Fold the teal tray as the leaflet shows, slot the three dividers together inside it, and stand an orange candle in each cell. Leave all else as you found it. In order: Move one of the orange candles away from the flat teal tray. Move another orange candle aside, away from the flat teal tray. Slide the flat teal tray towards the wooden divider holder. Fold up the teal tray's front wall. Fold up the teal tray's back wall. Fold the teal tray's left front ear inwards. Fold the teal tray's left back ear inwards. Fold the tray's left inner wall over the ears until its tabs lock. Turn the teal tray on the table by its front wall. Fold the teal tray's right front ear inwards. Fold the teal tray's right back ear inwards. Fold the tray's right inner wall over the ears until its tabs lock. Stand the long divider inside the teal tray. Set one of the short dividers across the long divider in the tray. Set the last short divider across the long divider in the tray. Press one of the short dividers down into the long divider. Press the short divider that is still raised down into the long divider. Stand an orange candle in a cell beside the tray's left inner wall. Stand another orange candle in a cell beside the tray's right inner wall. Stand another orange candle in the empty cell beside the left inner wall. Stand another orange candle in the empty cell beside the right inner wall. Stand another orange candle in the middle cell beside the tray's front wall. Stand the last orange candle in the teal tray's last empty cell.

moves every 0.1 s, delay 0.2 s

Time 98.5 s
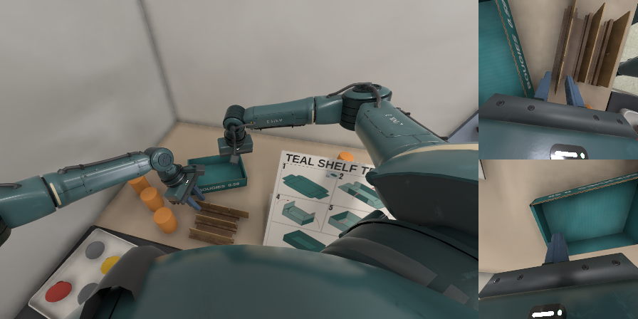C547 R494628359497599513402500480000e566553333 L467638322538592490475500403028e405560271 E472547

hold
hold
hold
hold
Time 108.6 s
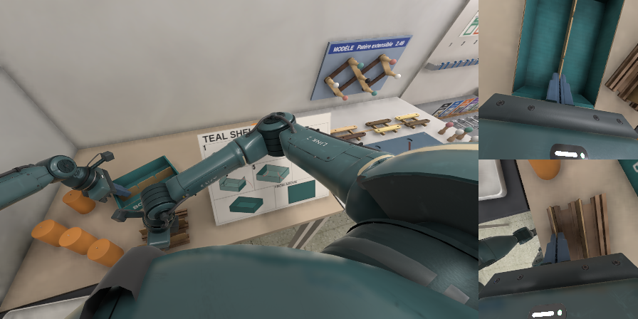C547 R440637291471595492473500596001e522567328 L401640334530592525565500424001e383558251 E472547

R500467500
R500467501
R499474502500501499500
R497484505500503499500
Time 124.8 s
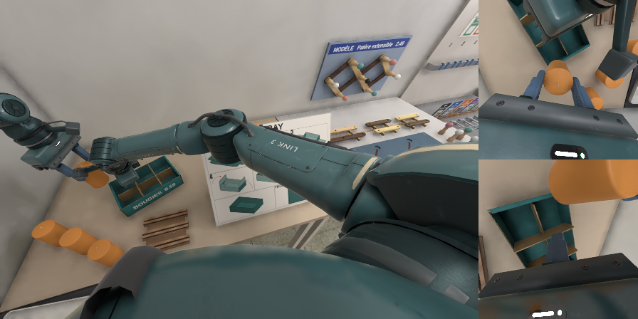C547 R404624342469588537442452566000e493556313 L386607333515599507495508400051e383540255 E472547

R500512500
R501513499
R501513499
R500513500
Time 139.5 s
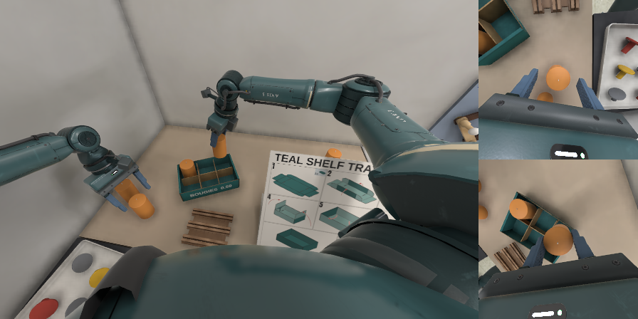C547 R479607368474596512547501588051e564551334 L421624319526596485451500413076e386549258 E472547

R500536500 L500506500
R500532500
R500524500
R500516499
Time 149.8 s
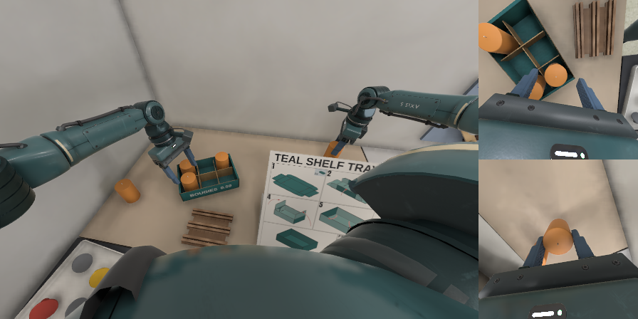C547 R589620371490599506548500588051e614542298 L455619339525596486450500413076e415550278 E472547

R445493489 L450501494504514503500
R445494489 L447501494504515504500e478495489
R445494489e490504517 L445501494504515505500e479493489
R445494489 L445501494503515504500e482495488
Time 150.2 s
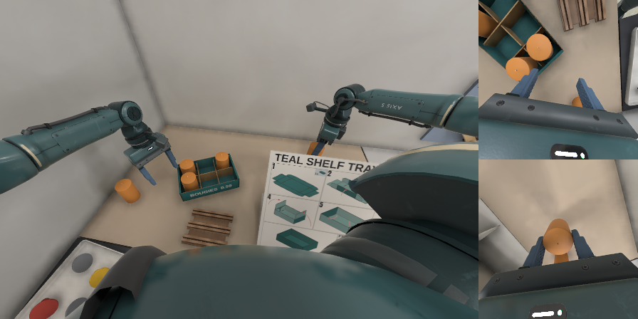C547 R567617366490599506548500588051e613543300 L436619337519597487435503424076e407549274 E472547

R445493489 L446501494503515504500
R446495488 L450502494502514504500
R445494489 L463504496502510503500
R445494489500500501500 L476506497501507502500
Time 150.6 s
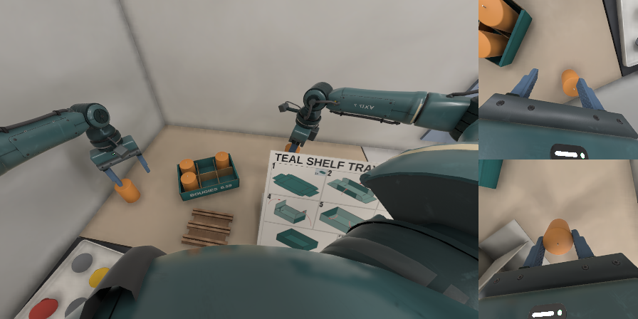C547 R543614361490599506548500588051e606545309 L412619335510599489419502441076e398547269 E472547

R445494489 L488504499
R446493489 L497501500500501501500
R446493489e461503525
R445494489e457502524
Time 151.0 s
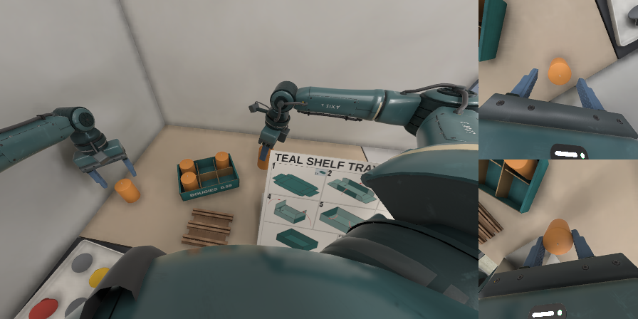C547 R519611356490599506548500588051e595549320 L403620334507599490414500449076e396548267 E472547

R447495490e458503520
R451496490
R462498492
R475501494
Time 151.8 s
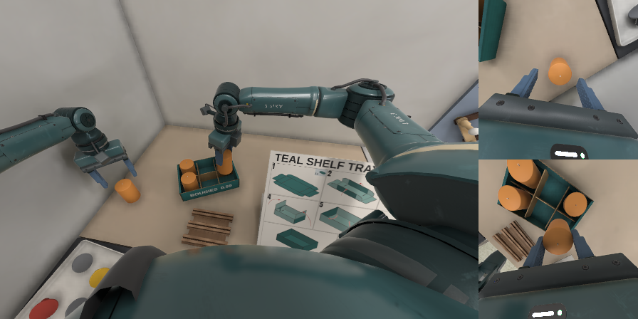C547 R486609350490599506548500588051e566552333 L403621334506599490414500449076e396548267 E472547

hold
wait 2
R501510501 L498512498
R502520501500498500500 L497523496
R501528500 L498524497
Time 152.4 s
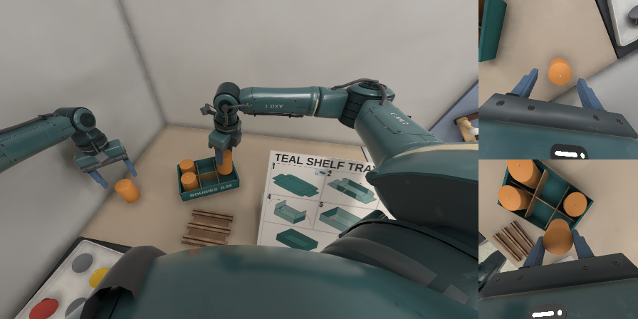C547 R486610350489599506548500588051e566552333 L403621334506599490414500449076e396548267 E472547

R500529500 L499517500
R500527500 L500509500
R501523500 L501503500
R501517500 L500500500
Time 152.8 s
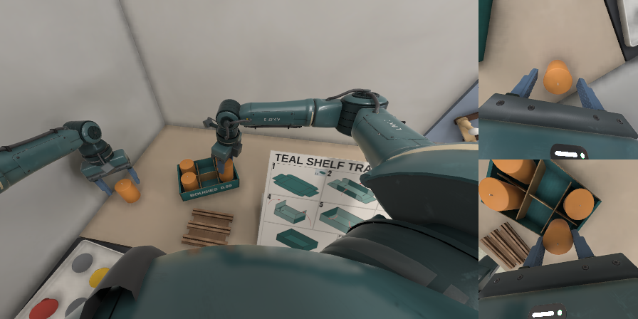C547 R486622350489599505547500589051e566557333 L402630333506599489414500449076e397553267 E472547

R500512500 L500500500
R500506500
hold
hold
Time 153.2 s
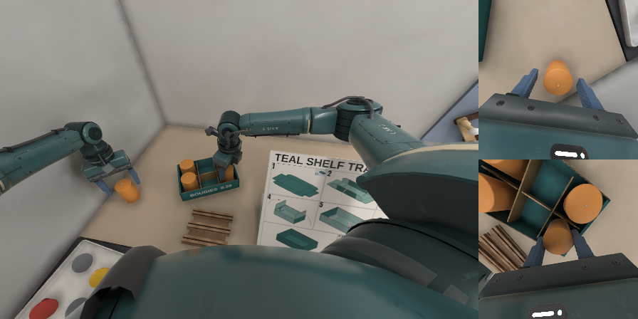C547 R486629350489599505547500589051e565561332 L402630333506599490414500449076e397553267 E472547

R500501500 L500500500500500500470
R500502500
hold
R500503500
hold
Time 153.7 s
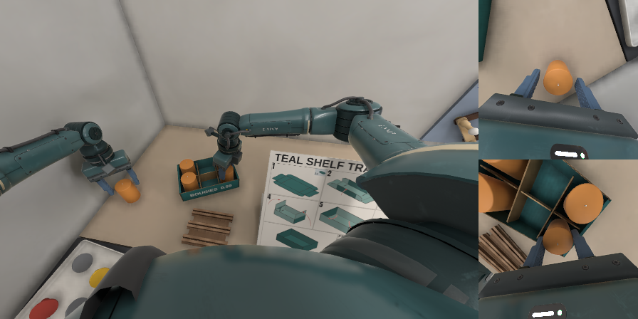C547 R486629350489599506547500589051e565561332 L402630333506599490414500449065e397553267 E472547

hold
hold
L500500500500500500492
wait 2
R500502500500500500525
hold
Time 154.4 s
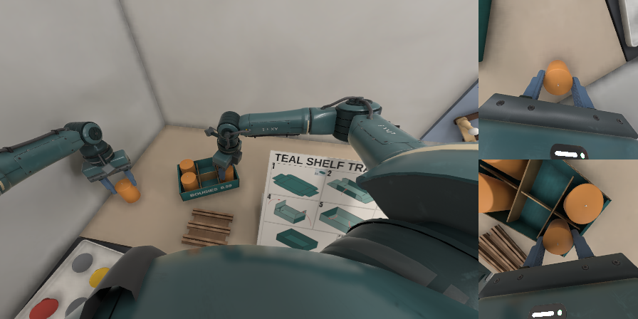C547 R486629350490599506547500589051e565561332 L402630333506599490414500449052e397553267 E472547

hold
hold
hold
hold
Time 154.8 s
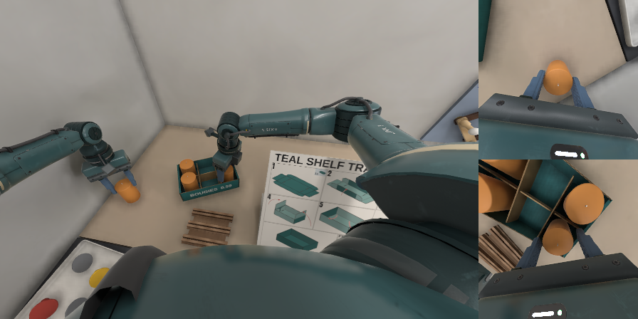C547 R486630350490599505547500589073e565561332 L402630333506599490414500449051e397553267 E472547

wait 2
R500488500 L500488500
R500475500 L500476500e494483498
R500470500 L501474501
R501473500 L505480501500499500500
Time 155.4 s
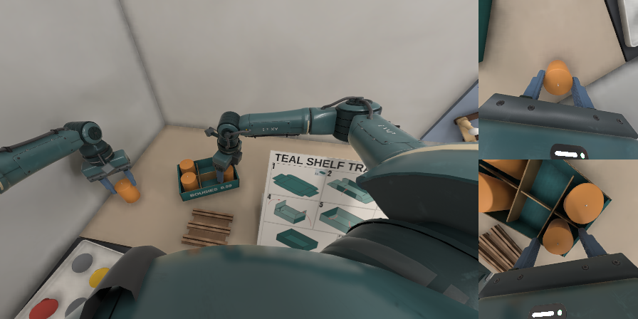C547 R486628350490599505547500589076e565560332 L402629333506599489414500449051e396552266 E472547

R508482501 L516484503500496500500
R517491502500500501500e519492496 L529484505500494500500
R533495504500500502500e532490491 L542482507500492500500
R547495506500500502500 L550479509500490500500
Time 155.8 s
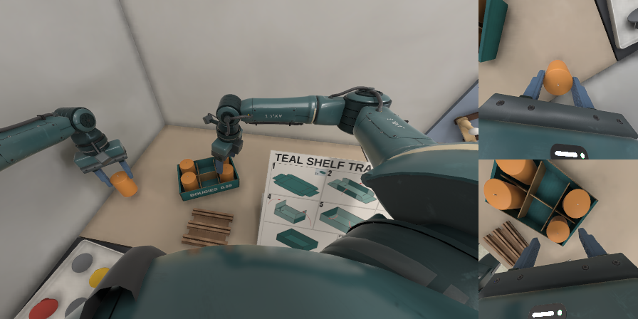C547 R488617350490599506547500589076e568556332 L405620334506599490416500446051e395546266 E472547

R554496506501500503500 L553477509500488500500
R557498505501499503500 L553477508500488500500
R558500503501499502500 L553476509500488500500e523487514
R558501501501500502500 L552478509500488499500e525486514
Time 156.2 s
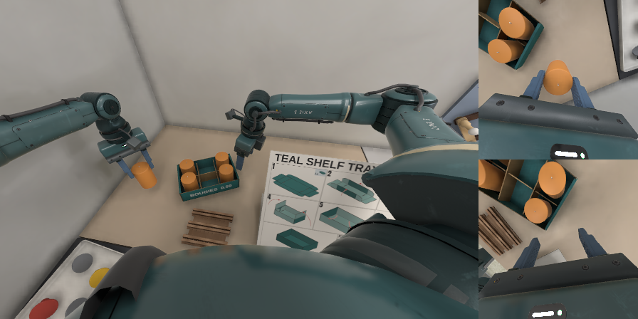C547 R506615352486599506547501588076e585552326 L425611337507599491425500434051e401542271 E472547

R558503499501500502500 L553487509500488499500e529491515
R558505498501500502500 L555497509500487500500
R557506497501500502500 L554509509500488500500
R558506496501500502500 L550517508500489499500
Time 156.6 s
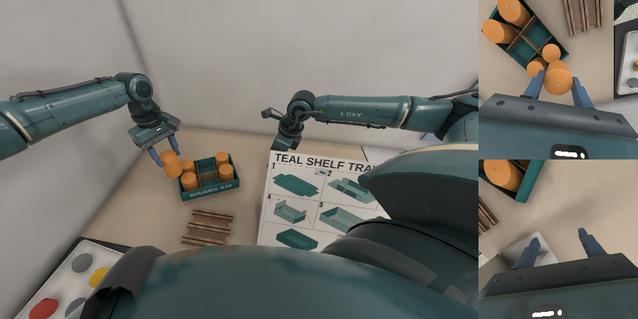C547 R532615353482598508546501589076e605547310 L449603341510599492438500422051e412537277 E472547

R558505496501500502500 L537519506500491499500
R558503495501501502500 L523516504501495500500
R557501494502500502500 L509509502501498500500
R557500494502500502500e511488467 L502503500
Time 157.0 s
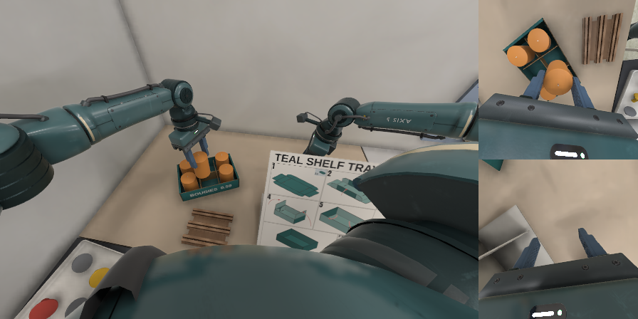C547 R557618351479597510546501589076e617540292 L470609344511599494452500412051e427542283 E472547

R556499494501500502500e509493469
R552499494501500502500
R540502495501500502500 L500499500
R527504497501500501500
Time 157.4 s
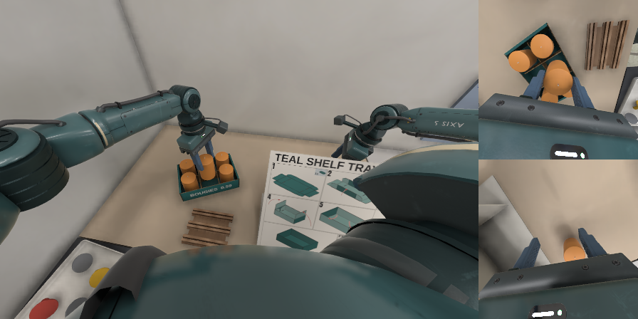C547 R582618349476596512547500588076e622534278 L473611344511599495453500412051e429544283 E472547

R513503499
hold
R500500500
hold
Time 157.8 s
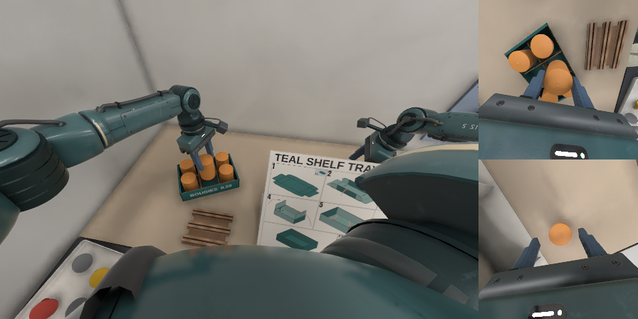C547 R595619347474595514547500588076e623533273 L472611344511599495453500412051e429544283 E472547

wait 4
R499512502 L499509500500501500500
R497523504 L498520499
R498524503 L498528500500501500500
R500518501 L498529500
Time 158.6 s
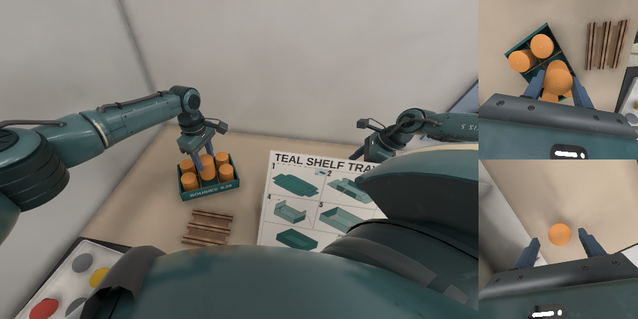C547 R595621348474596514547500588076e623534274 L472613345511599495453500412051e429545283 E472547

R501510499 L500527499e508513501
R500503499 L500522500
L500517500
L500512500
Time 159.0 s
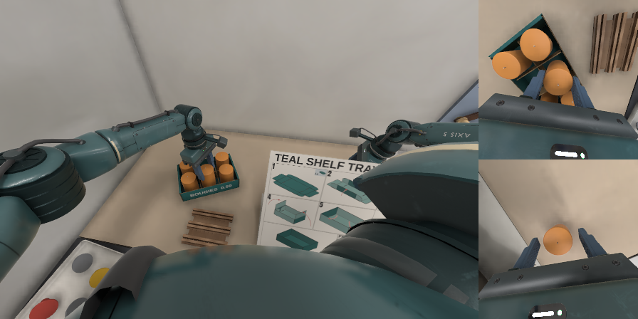C547 R595629348474596514547500588076e622535279 L472625344511599494452500412051e431552283 E472547

hold
hold
L500504500
hold
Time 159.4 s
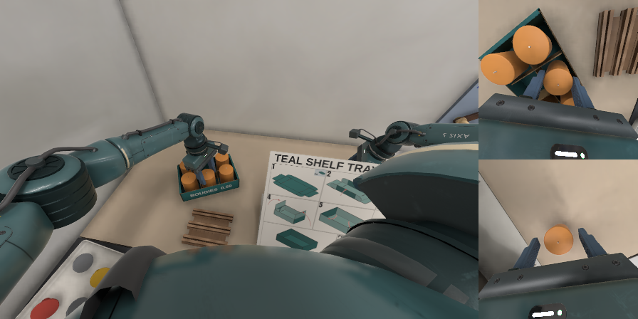C546 R594630348474596514547500588076e622535279 L472630344511599494452500412051e433555283 E472547

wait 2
R500500501
R500500502
hold
R499501501
hold
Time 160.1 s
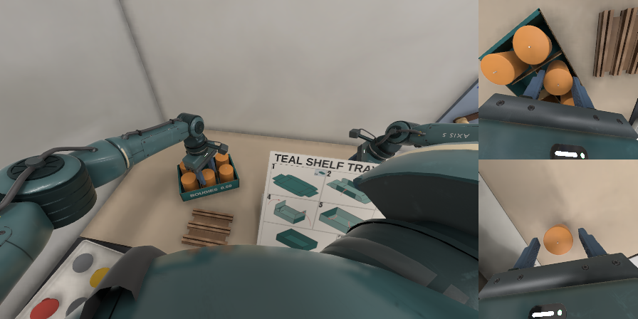C546 R595630348474596514547500588076e622535279 L472630344511599494452500412051e433555283 E472547

hold
R500500500500500500470 L500503500500500500525
L500502500
L500501500
hold
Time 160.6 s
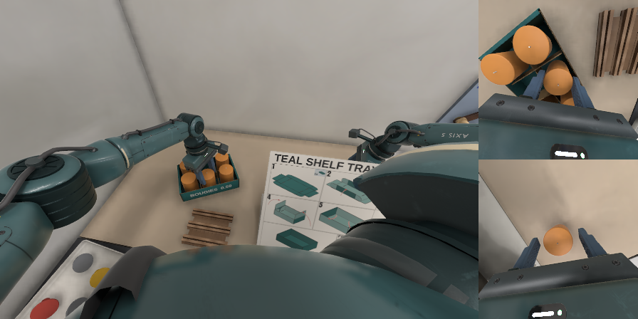C547 R594630349474596514547500588074e622535279 L472630344511599494452500412053e433555283 E472547

hold
hold
hold
R500500500500500500492
hold
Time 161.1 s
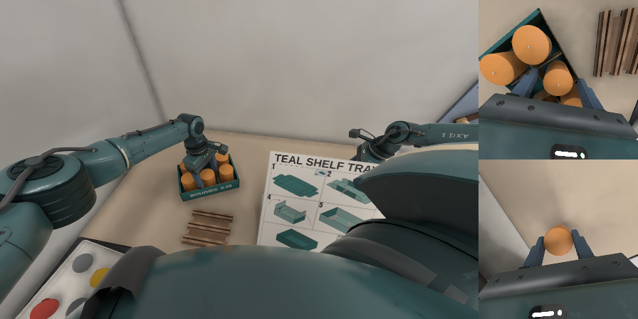C547 R594630348474596514547500588051e622535279 L472630344511599494452500412076e433555283 E472547

hold
R500488500 L500488500
R500477500e503498487 L500477500
R499476500 L500473500
R496481501 L498475499
R485487503 L490481499
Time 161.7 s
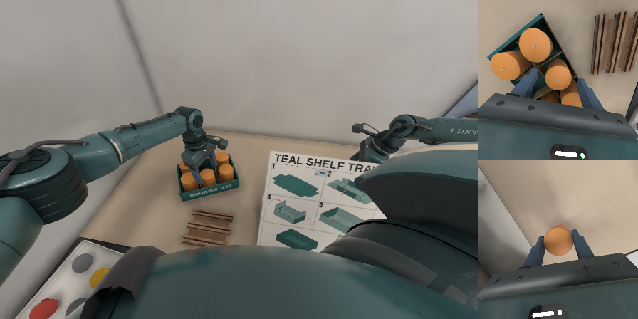C547 R594623348474596514547500588051e622534276 L472624344510599494452500412076e431552283 E472547

R471492504 L479487498e482488497
R457493506 L463486496e470487492
R449493508 L451483494e462487488
R445493508 L445482493e461487486
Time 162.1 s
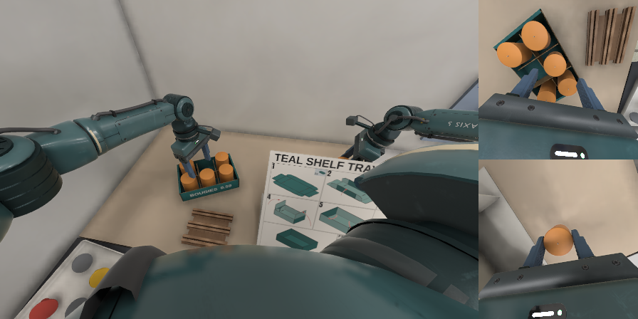C547 R585618350474596514547500588051e622534276 L465616344510599494452500412076e426546282 E472547

R444492507 L444483493
R444491507 L444482493
R445491506 L445482493
R445490505500501501500 L445482493
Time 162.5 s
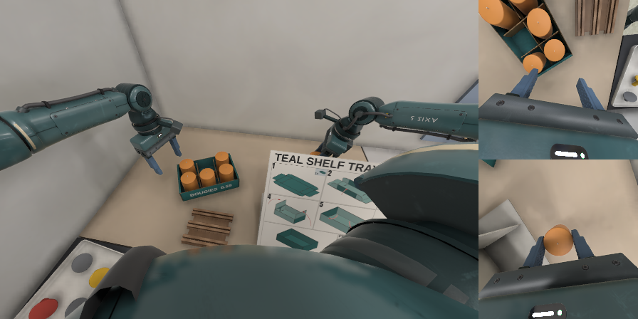C547 R561615353474596514547500589051e619537287 L441608341511599494452500412076e409540276 E472547

R445488504 L449484493e480490485
R445487503 L461491495
R445487503 L475497497
R446488503501500501500 L488500499
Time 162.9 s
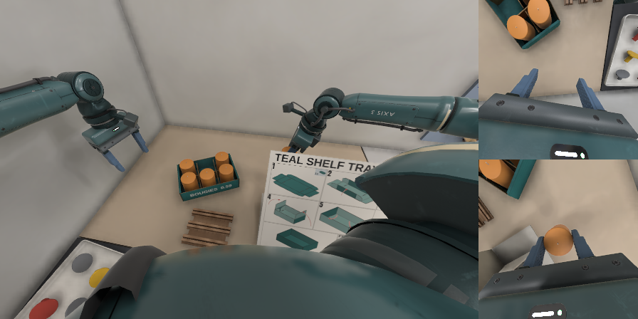C547 R537611355474596514547500588051e612543301 L418601338511599494452500412076e398537269 E472547

R445488503e465507534 L496500500
R445488503e460503534
R445489503e458504531
R444492504500501500500
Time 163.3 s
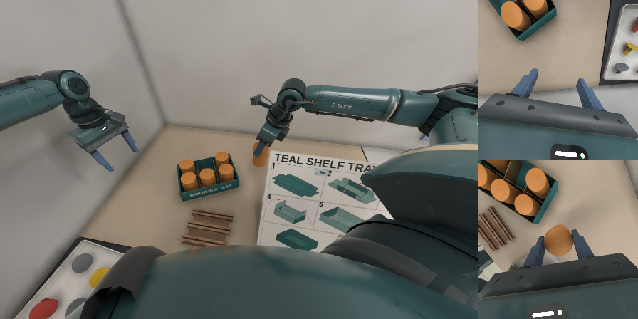C547 R513605357473595514547500588051e599548316 L413600338511599494452500412076e396537267 E472547

R444494505
R444495506
R445498506
R449505506
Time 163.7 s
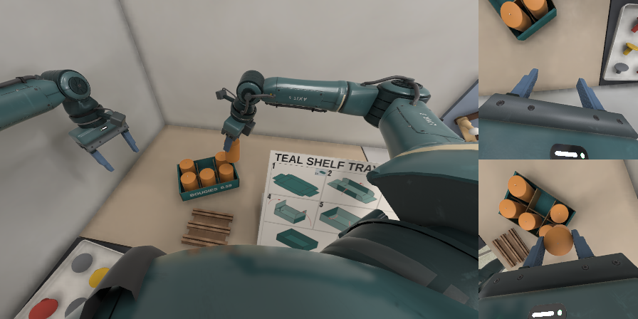C547 R488602359474595514548500588051e578550329 L414600338510599494452500412076e396537267 E472547

R455512505500500500500
R470517503
R485518502
R496512501
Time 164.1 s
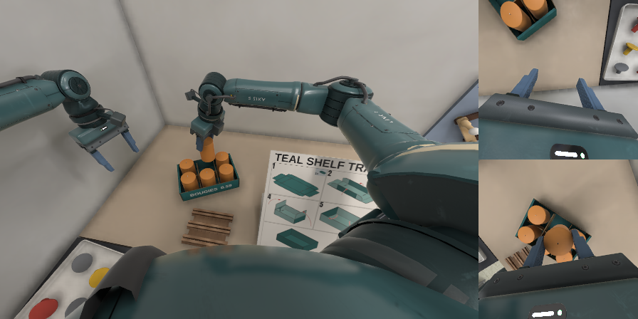C547 R467605361474596514548500588051e556552335 L414600338510599494452500412076e396537267 E472547

hold
hold
hold
hold
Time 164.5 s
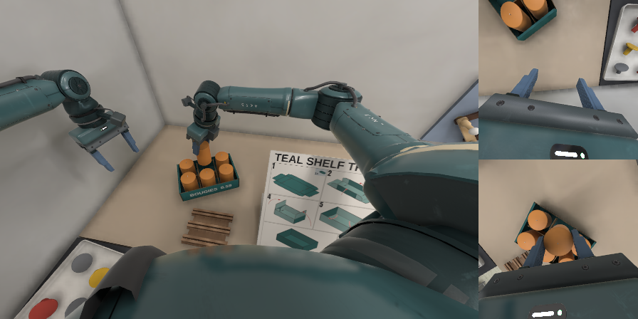C547 R464609362474595514548500588051e552555335 L414600338511599494452500412076e396537267 E472547

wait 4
R500509499
R500520498
R500528498
R499529500500499500500
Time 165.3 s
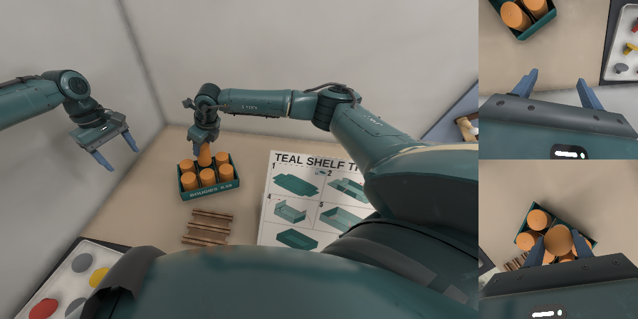C547 R465612361474595514548500588051e552555335 L414600338511599494452500412076e396537267 E472547

R500527500
R501522499
R501516500
R500512500
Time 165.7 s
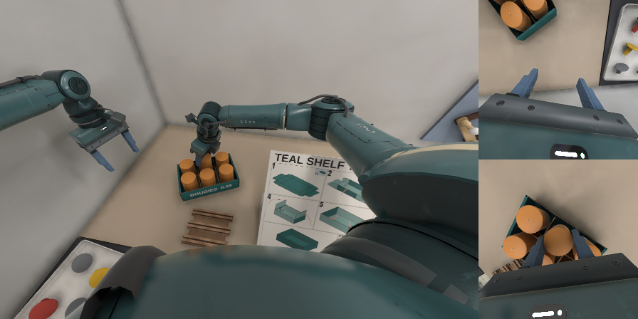C547 R464625361474596514547500588051e551561334 L414600338511599494452500412076e396537267 E472547

hold
R500504499
hold
hold
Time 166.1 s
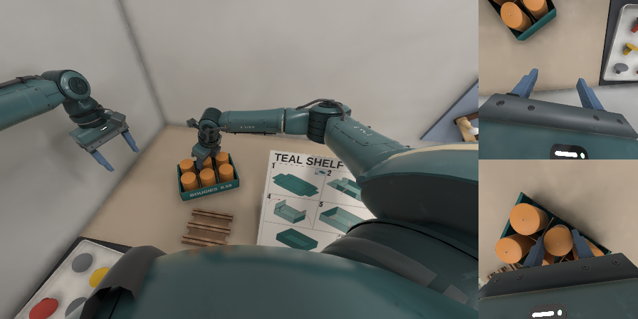C547 R464628362474596514547500588051e550563334 L414600338510599494452500412076e396537267 E472547

R500504499500500500525
R500503499
hold
hold
hold
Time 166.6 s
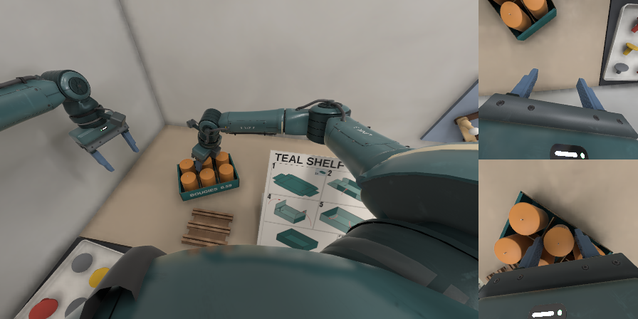C547 R464629361474596514547500588067e550563333 L414600338511599494452500412076e396537267 E472547

hold
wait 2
R500489500
R500477500e501486504
R500472501
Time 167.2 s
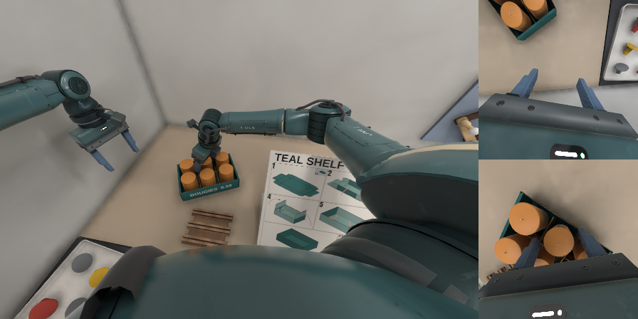C547 R464629361474596514547500588076e551563333 L414600338511599494452500412076e396537267 E472547

R501473499
R504477495
R509479489
R516474480
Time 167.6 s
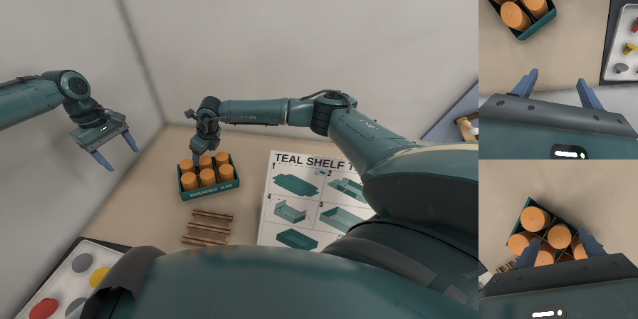C547 R465618361474595514547500588076e552558335 L414600338511599494452500412076e396537267 E472547

R522467473
R523467472
R521471474
R516481480
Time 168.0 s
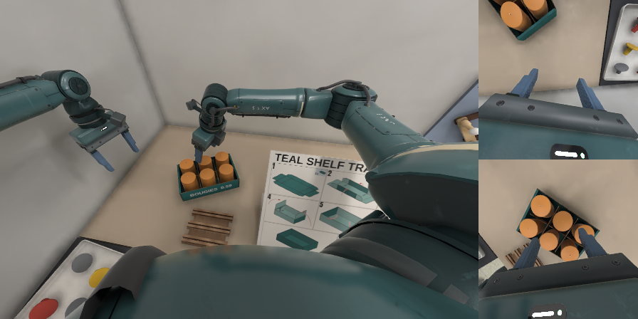C547 R471606353474595515547500588076e561553335 L414600338511599494452500412076e396537267 E472547

R510491487
R504497494
hold
R500500500
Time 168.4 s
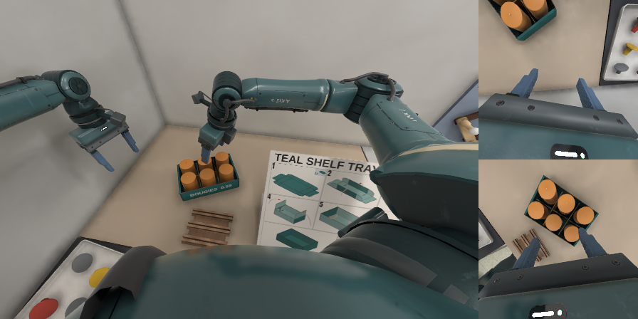C547 R478598344474595515547500588076e568549333 L414600338511599494452500412076e396537267 E472547

hold
hold
hold
hold
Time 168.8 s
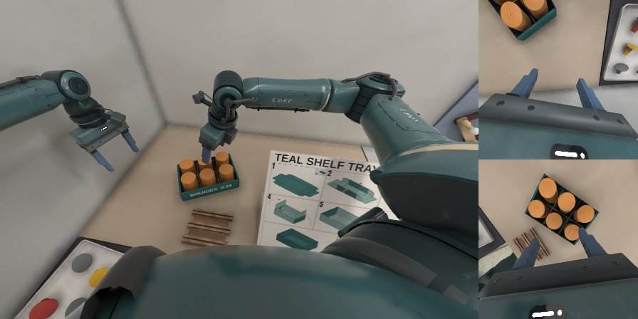C547 R479597344474596514547500588076e568549333 L414600338511599494452500412076e396537267 E472547

hold
hold
hold
hold
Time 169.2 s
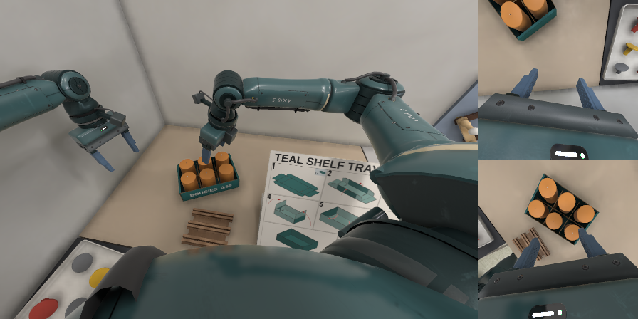C547 R478597344474596514547500588076e568549333 L414600338511599494452500412076e396537267 E472547

done
